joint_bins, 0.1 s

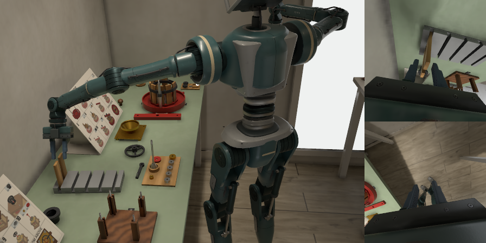R joints 107 73 -102 105 -84 93 68, 422 -378 330, 0 -1 -100, -59 -81 1, 34. L joints 61 75 -102 33 -86 74 -63, 212 781 131, -43 19 -88, -41 -91 0, 34. Torso joints 497. Base. Camera -1088 759 973, 80 -32 -51, -39 -92 -4

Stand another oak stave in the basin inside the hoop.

128 128 128 128 128 128 128 79 126 127 128 126 129 127 127 79 128 128 128 128
